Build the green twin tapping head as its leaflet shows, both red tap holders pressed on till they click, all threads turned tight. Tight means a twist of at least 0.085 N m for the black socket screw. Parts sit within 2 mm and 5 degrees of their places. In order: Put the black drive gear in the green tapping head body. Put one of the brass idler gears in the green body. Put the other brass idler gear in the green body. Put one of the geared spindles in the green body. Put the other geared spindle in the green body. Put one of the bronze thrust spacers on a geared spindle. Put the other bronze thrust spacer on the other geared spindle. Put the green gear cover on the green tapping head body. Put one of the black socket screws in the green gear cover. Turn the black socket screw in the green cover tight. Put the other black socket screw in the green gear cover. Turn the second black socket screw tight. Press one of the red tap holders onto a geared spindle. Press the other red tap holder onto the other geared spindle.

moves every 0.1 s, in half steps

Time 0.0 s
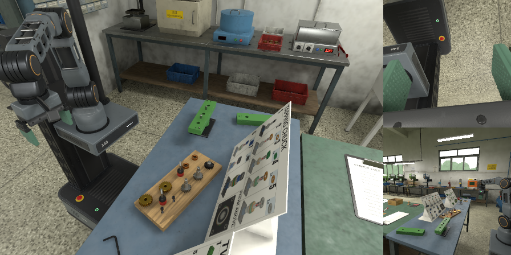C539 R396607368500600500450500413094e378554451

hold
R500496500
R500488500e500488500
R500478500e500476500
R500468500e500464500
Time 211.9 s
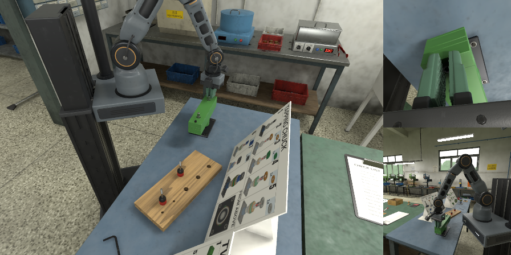C539 R521639474500600500580500440009e477517469

R502498500500612500500
R502498500500612500500
R502498500498614500500
R502498500498614500500
R502498500500612498500
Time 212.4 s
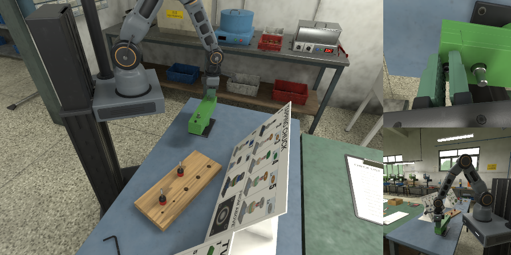C539 R521639474499600500488500401009e477517469

R502498498500612498500
R502498498500612500500
R502498498500612500500
R502498498498612500500
R502498498498612500500
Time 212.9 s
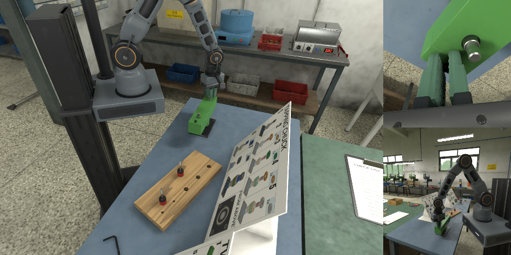C539 R521639474499600500408499460009e477517469

R502498498500612498500
R502498498500612498500
R502498498500612500500
R502498498498612500500
R502498498498610500500
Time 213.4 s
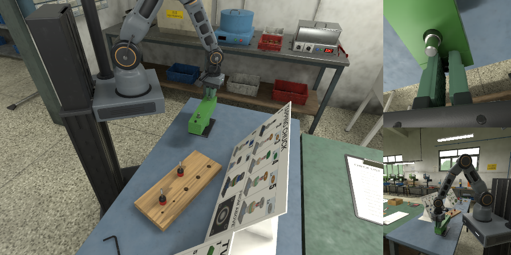C539 R521639474500600500419500559009e477517469

R502498498500610500500
R500498498500604500500
R500498498500566500500
R500498498500526500500
hold
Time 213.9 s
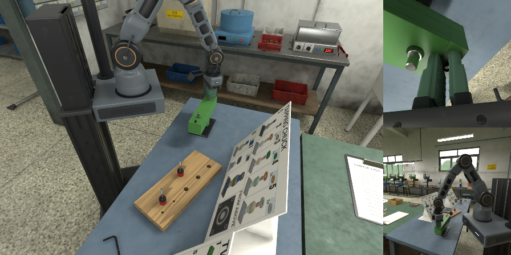C539 R521639474500600500468500595009e477517469

hold
R500498498500494500510
R500498498500482500505
R500498498500442500500
R500498498500402500500
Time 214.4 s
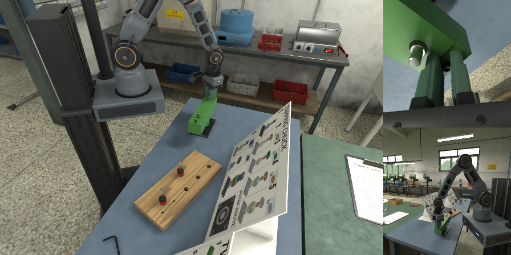C539 R521638474500600500442500582014e477517469

R500498498500384500500
R500500500500380500500
R500500500500380500500
R500500500500380500500
R500500500500382500500
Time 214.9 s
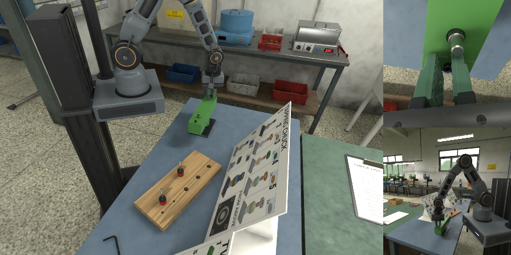C539 R521638473500600500401500485014e476517469

R500500500500382500500
R500500500500380500500
R500500500500380500500
R500500500500380500500
R500500500500382500500
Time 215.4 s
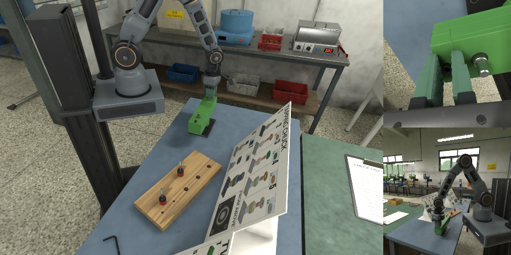C539 R521638473500600500469500405014e476516469

R500500500500382502500
R500500500500380502500
R500500500500380500500
R500500500500382500500
R500500500500382500500
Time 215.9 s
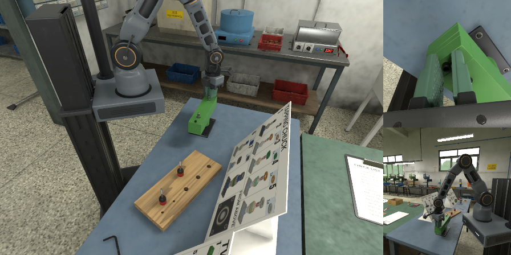C539 R521638473500600500571500430014e476517469

R500500500500380500500
R500500500500380500500
R500500500500380500500
R500500500500382500500
R500500500500386500486
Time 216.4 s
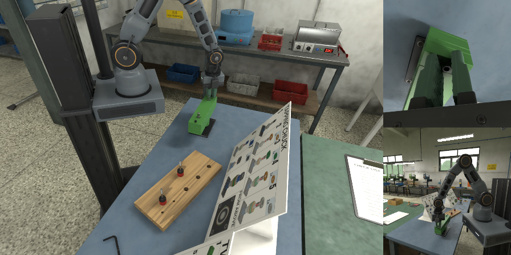C539 R521638473500600500595500532014e476517469

R500500500500408500500
R500500500500438500500
R500500500500480500500
R500500500500520500500
R500500500500562500500
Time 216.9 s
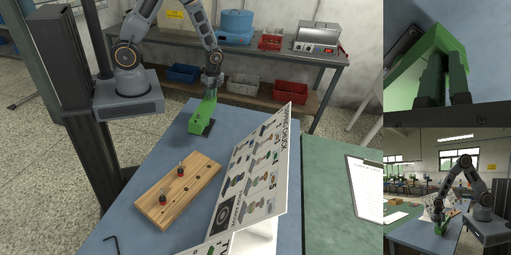C539 R521638474500600500585500553008e476517469

R500500500500596500500
R500500500500612500500
R502500500500614500500
R502498500500614500500
R502498500500614500500
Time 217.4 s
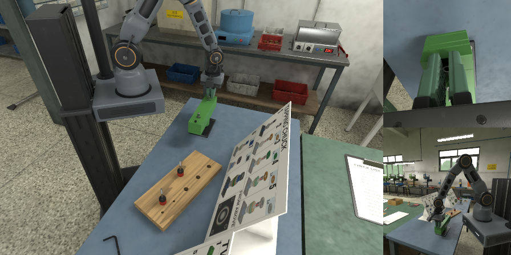C539 R521639474500600500589500455008e477517469

R502498500500614500500
R502498500500614500500
R502498500500614500500
R502498500500614500500
R502498500500614500500
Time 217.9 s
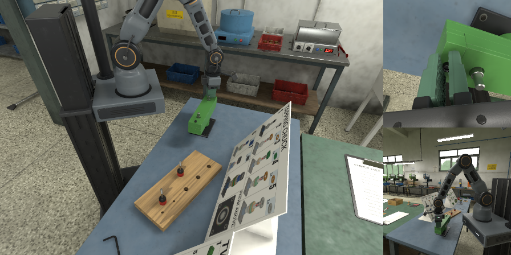C539 R521639474500600500505500400008e477517469

R502498500500606500500
R502498498500566498500
R502498498500524498500
hold
hold
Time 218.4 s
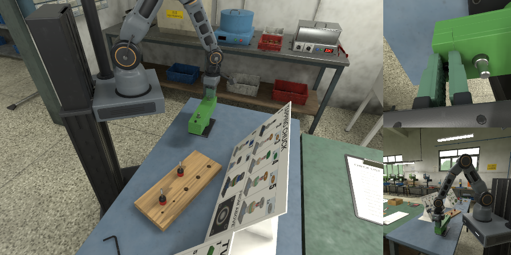C539 R521639474500600500465500406008e476517469

R502498498500540500500
R502498498500582500500
R502498498498600500500
R502498498498600500500
R502498498500600500500
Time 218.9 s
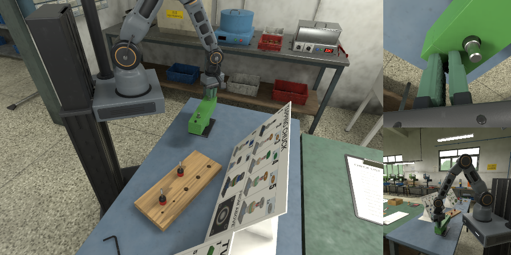C539 R521639474500600500410500457008e477517469

R502498498500602500500
R502498498500602500500
R500500500500460500500
hold
hold
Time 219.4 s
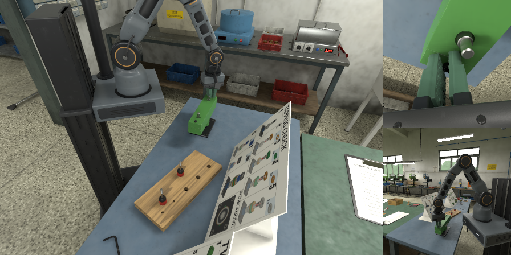C539 R521639474500600500406500467008e477517469

hold
hold
R500500498500544500500
R500500498500586500500
R500500500500604500500
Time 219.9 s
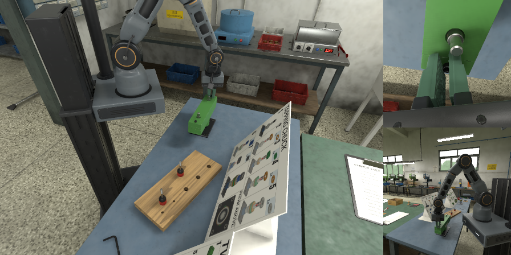C539 R521639473500600500400500506009e477517469

R500500500498606500500
R500500500498606500500
R500500500500606500500
R500500500500606498500
R500500500500600500500
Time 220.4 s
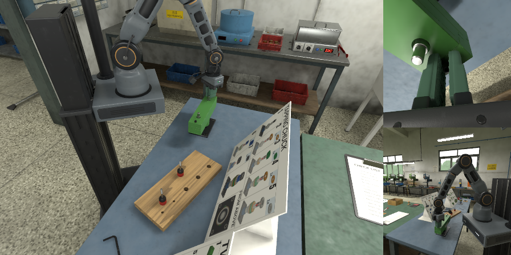C539 R521639474500600500449500586009e476517469

R500500500500564500500
R500500500500524500500
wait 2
R500500500500500500510
R500500500500500500506
hold
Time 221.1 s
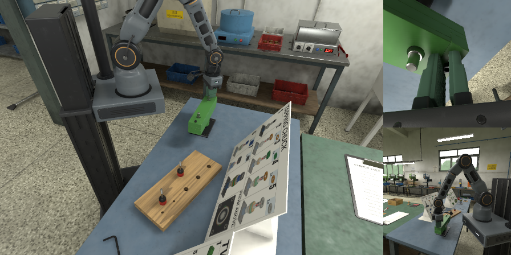C539 R521639474500600500467500594009e476517469

hold
hold
hold
hold
hold
R500488500
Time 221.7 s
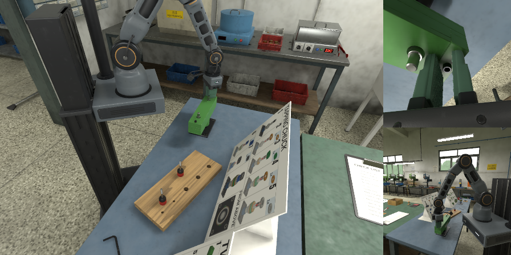C539 R521639474500600500467500594015e477517469

R500476500
R500476500
R500478498
R497468490500498500500
R489456477500494500526
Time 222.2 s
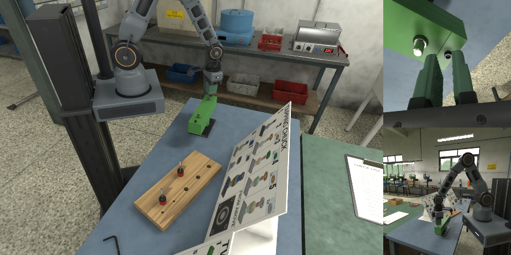C539 R521632473500600500466500594015e471513468

R480454452500482500500
R471460429500468500500
R461468404500456500500
R455476389498448500500
R452486383498442500500
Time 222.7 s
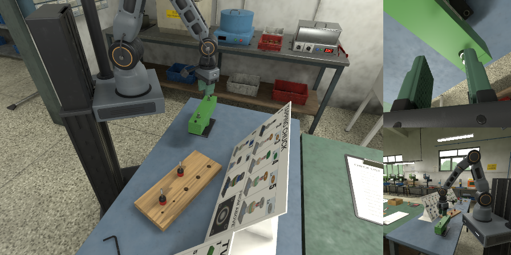C539 R512622452501600500438500579041e457507460

R454494383498438502500
R455500385498438502500
R457504387498438500500
R457508391498438500500
R460512392498438500500
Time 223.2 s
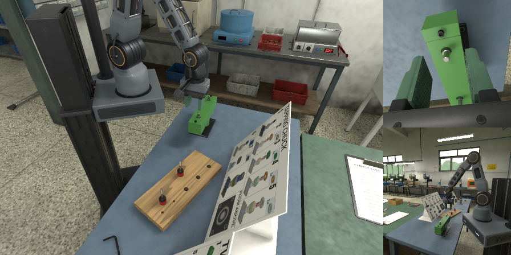C539 R499622422500600500406500533041e453507451

R460514392498438500500
R458516395498438500500
R458518395498438500500
R460520392498438500500
R457520391498438500500
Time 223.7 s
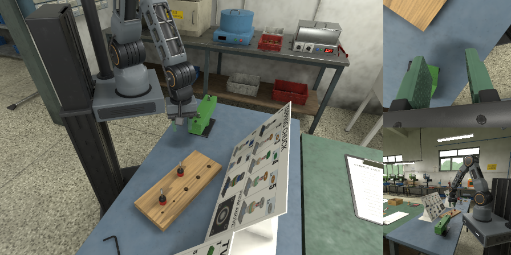C539 R488626395501600500403501477041e454511437

R455518389498438500500
R455516387498438500500
R457516387498440500500
R458514395498448502500
R461514404498454502500
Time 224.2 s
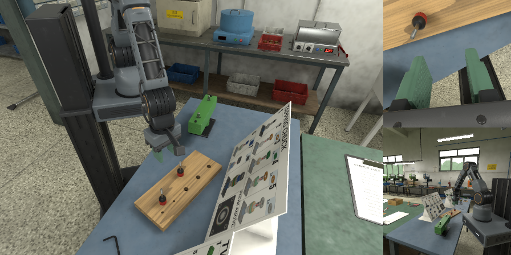C539 R476630366501600501429501430041e453519420

R469520419498462500500
R475526435498470500500
R484532454498478500500
R492534473498484500500
R499524490498490500500
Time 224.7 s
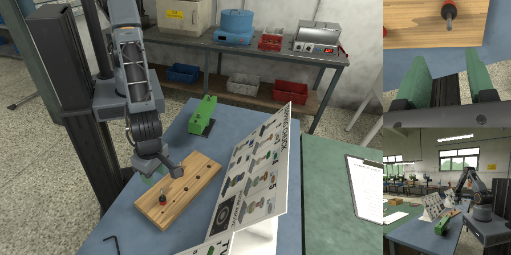C539 R469637351500600500449500414041e451528409

hold
R500500500500500500500
R500500500
R502502498
R509506493
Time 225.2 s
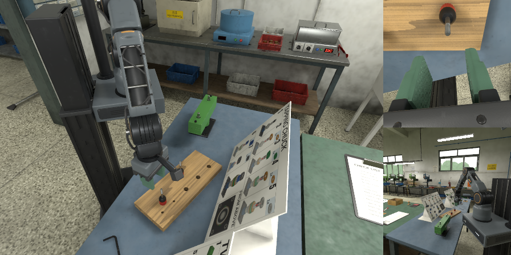C539 R470638350500600500451500413041e452529408

R518514485
R523528479
R523542479
R516550486
R507552493
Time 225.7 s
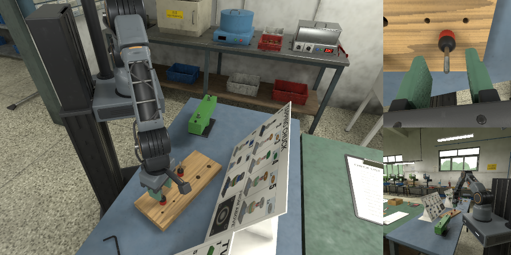C539 R475647345500600500451500413041e455537402

R502546498
R500540500
R500530500
R500522500
hold
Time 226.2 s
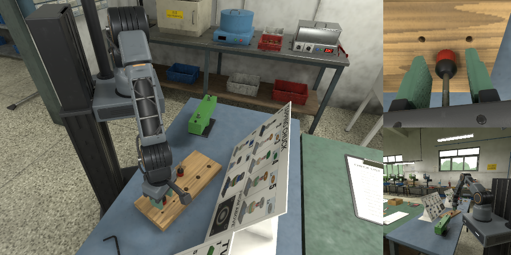C539 R475656345500600500451500413041e457543399

hold
hold
R500500502500500500460
hold
hold
hold
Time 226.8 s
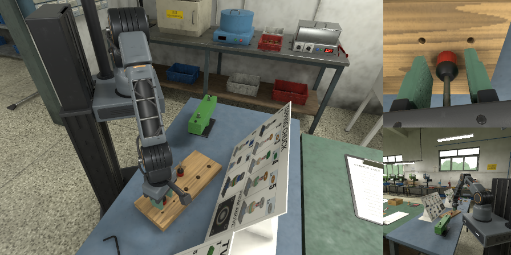C539 R475657345500600500451500413035e457543399

hold
hold
hold
hold
R500494500
R500484500
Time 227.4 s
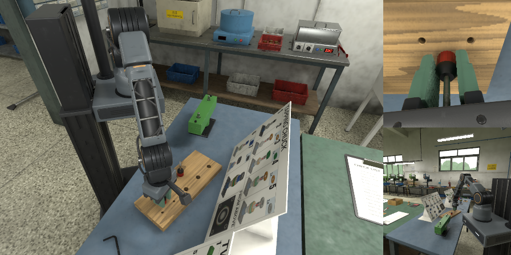C539 R475656345500600500451500413022e457543399

R500470500
R500462500
R500466498
R500484500
hold
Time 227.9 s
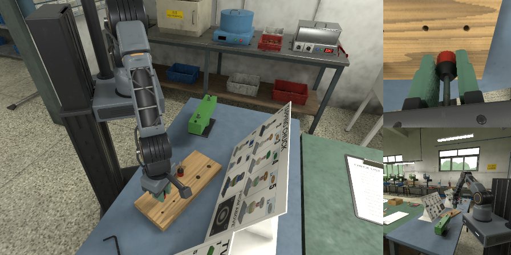C539 R475649345500600500451500413022e456539401

hold
hold
R503474508500498500500
R504450518500492500500
R511434541500478500500
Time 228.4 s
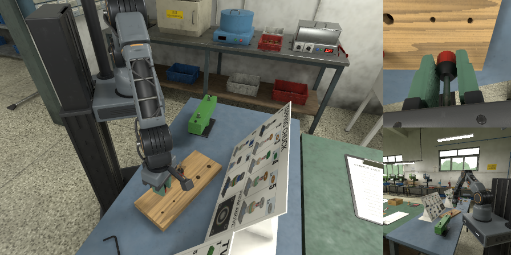C539 R476642348500600500455500411022e455535404

R519432564500464502500
R527432585500450502500
R531438601502442500500
R534448608502438500500
R537460610502436500500
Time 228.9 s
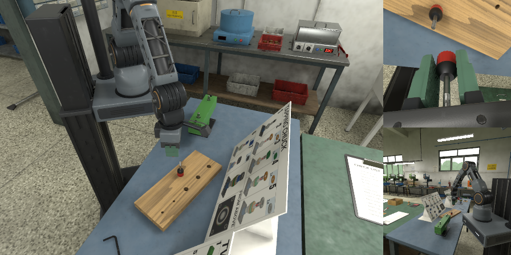C539 R484626372500600499503499400022e455518423

R539474610502434500500
R538486608502436500500
R538492608502436500500
R539494610502434500500
R539492610500436500500
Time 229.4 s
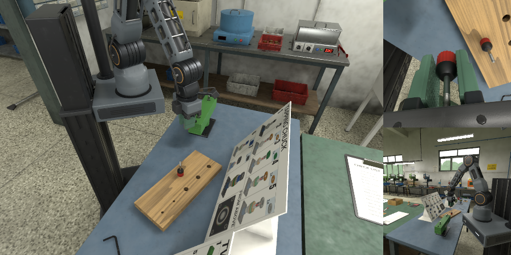C539 R494623401500600500559500419022e455510440

R539490610500438500500
R538486606502442500500
R535486598502448500500
R529500585502456500500
R523518568502466500500
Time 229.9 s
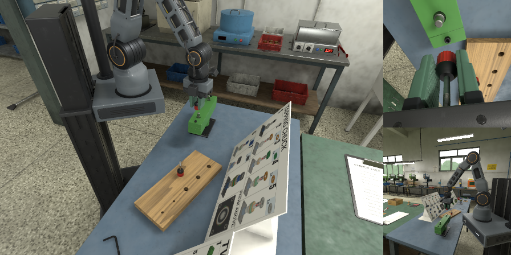C539 R503621427499600499589500455022e454507452

R516532542502474500500
R509538519502480500500
R503526506
hold
hold
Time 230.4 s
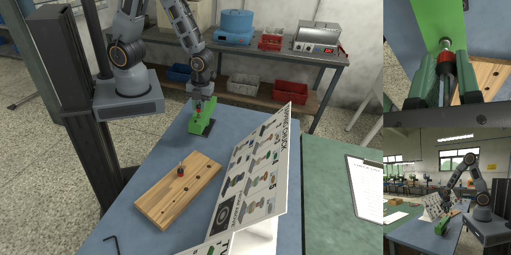C539 R505627431500600500594500465022e460509451

R500500502
R500504502
R498508502
R498510502
R500512502498500498500
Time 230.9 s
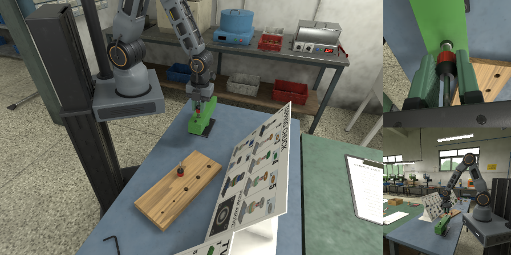C539 R505629431500600500594500465022e461510451

R500510500
R498508500
R500508500
R500510500
R502510500
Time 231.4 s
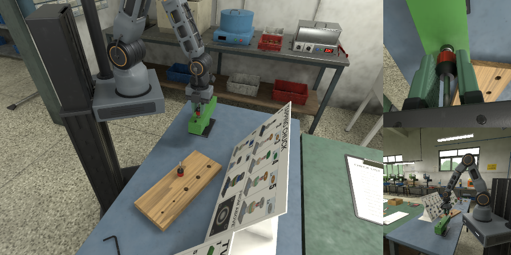C539 R505632431500600499594500465022e463510450

R502512500
R502514498
R502512498
R502514500
R502516500
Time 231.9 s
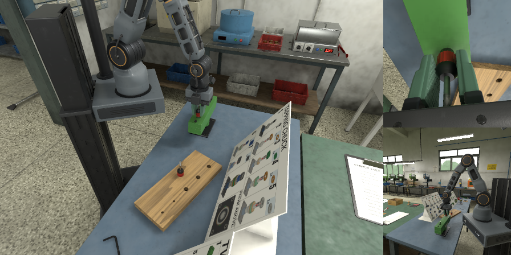C539 R505634431500600499594500465022e465511450

R502516498
hold
hold
R502502500
R500494500
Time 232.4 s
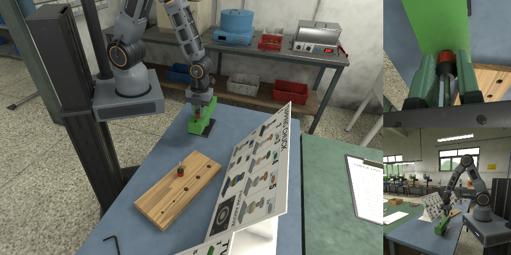C539 R505634431500600499594500465022e465512449

R500492500
hold
hold
R500500500
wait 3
R500498500500500500511
hold
hold
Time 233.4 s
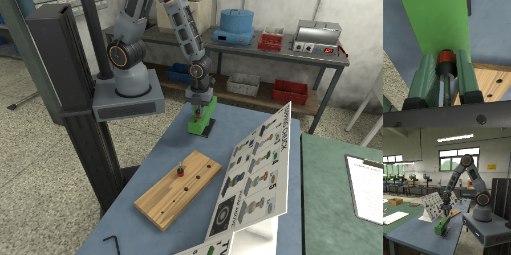C539 R505634431500600499594500465022e465511449

hold
hold
hold
hold
hold
R500480500
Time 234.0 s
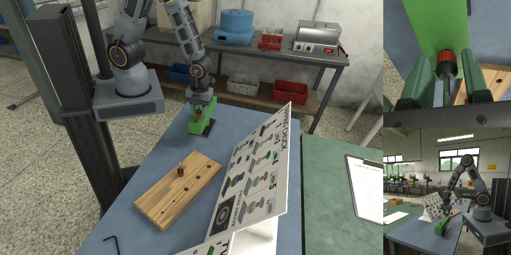C539 R505634431500600499594500465033e465511449

R500456500
R500424500
R500404498
R494424485
R488462469502506502508
